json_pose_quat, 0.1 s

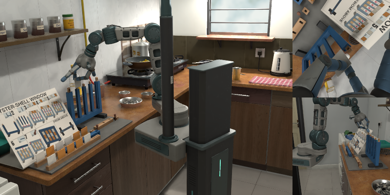R 534 254 1122, 43 26 -86, 84 24 49, 0, tips 0 5 148, 126 0 136, 0 20 158, -127 0 135. Base. Camera -1015 1099 1548, 73 -62 -30, -66 -75 -4
{"arm": {"position": [0.534, 0.254, 1.122], "rotation": [0.099, 0.567, 0.781, 0.241], "gripper": 0.000, "thumb": [0.000, 0.005, 0.148], "index": [0.126, 0.000, 0.136], "middle": [0.000, 0.020, 0.158], "ring": [-0.127, 0.000, 0.135]}, "base": [0.000, 0.000, 0.000]}

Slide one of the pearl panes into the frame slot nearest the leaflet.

{"arm": {"position": [0.563, 0.263, 1.122], "rotation": [0.100, 0.566, 0.780, 0.245], "thumb": [0.000, 0.006, 0.147], "middle": [0.000, 0.011, 0.154]}}
